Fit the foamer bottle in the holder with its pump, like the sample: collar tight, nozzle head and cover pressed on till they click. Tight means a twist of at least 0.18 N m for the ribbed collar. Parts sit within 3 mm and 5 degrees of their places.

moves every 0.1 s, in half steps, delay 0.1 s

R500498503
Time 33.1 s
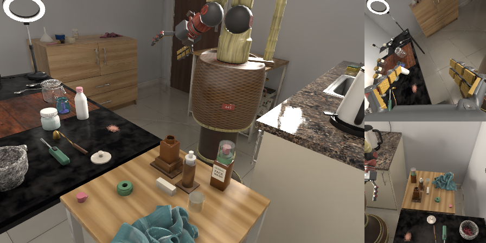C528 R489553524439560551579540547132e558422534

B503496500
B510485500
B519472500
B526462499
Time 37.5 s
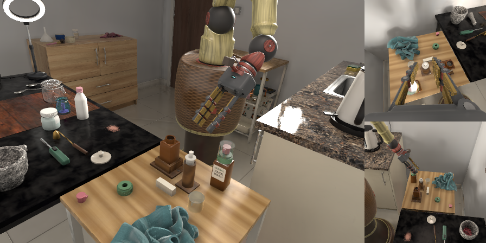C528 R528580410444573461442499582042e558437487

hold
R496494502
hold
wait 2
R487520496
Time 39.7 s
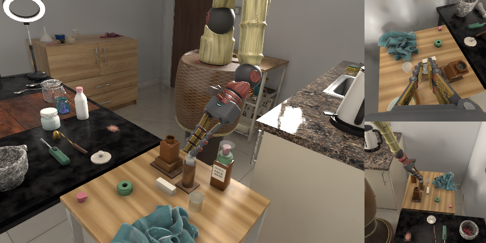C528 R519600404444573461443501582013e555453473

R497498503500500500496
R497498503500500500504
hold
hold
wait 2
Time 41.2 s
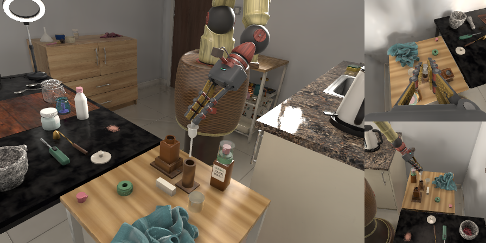C528 R518571406443573462445500583013e553434488

R431456592499520501500
R433476593499522501500
R452506568501518501500
R472526535503512503500
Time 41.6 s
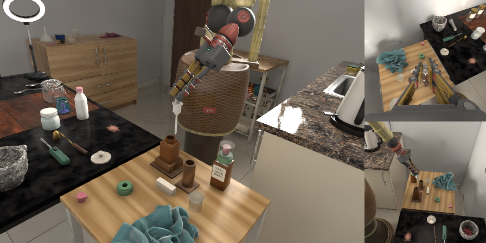C528 R505564424439573469456501590013e549426502

R488524513
R496508504500502500500
hold
hold
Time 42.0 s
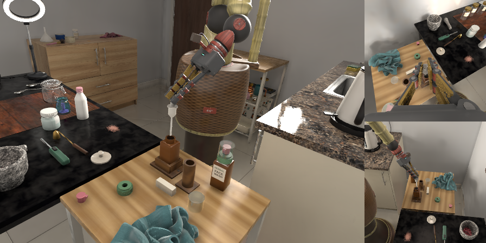C528 R503568426437573472460500592013e548428500

hold
hold
R497524503501500499500
R496552504503500497500
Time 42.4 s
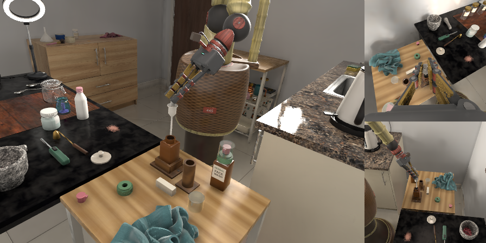C528 R503568427437573472460500592013e548428500

R496574504
R497582503
R499574504500500500500
R500560506
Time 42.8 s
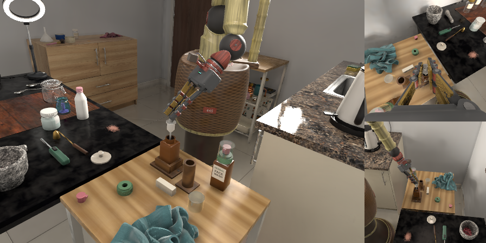C528 R503586427438574474460499592013e547439487

R500546506
R499540504
R499530501
R499520501
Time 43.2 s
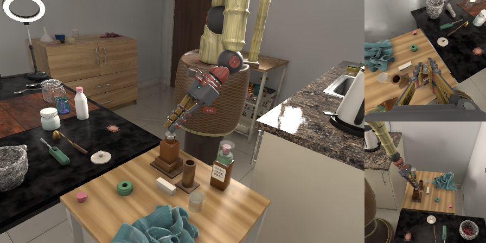C528 R503596427438574474460499592013e547447482

R497508503e498510484
R499500504e498504487
hold
hold
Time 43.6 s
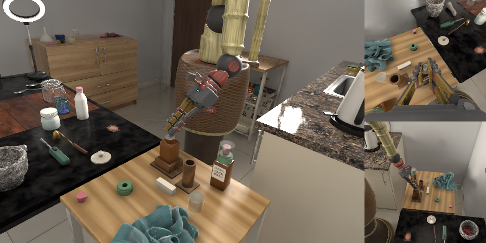C528 R503597427438574474460499592013e547447480

hold
hold
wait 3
R499496504500500500510
hold
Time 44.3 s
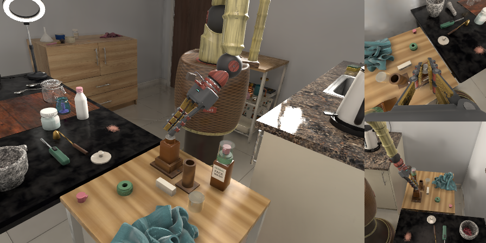C528 R503597427438574474460499592013e547447480

hold
R499498501
hold
hold
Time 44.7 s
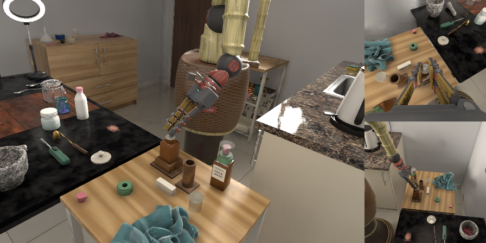C528 R503597427438574474460499592021e547447480

hold
hold
R499482501499500499511
R499456501500502497500
R484450490504506490540
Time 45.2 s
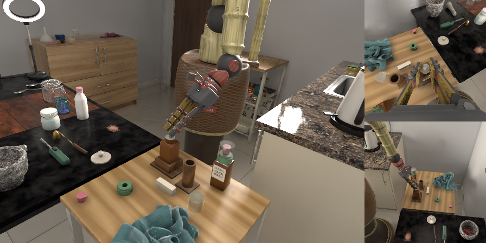C528 R503596427438574474460499592023e547446481

R464470471509514479540
R447502449511520469540
R435530435512522464536
R431546434509520464500
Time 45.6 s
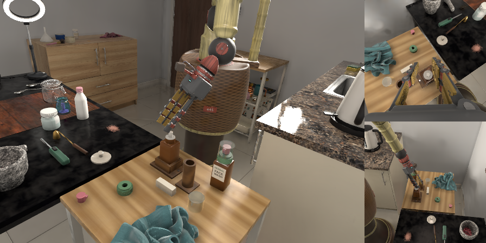C528 R495591420450585485470499596048e535441476

R432546438505520466500
R434544442505520466500
R435546443505520466500
R439554442503520465500
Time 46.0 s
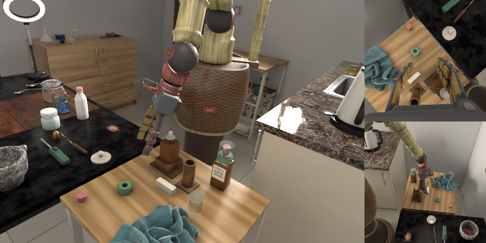C528 R480602406472596497485499599071e517452464

R445560445501520465500
R457558456499516469500
R475550474498512479500
R493534490497508489500
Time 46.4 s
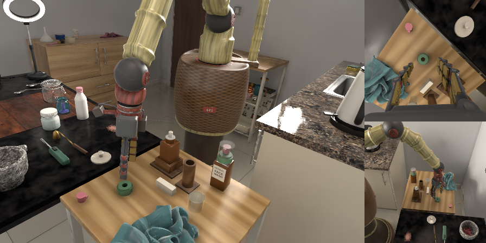C528 R469615394496600501499499600071e503470458

R503514500
R503498503499500499500
hold
R501498501
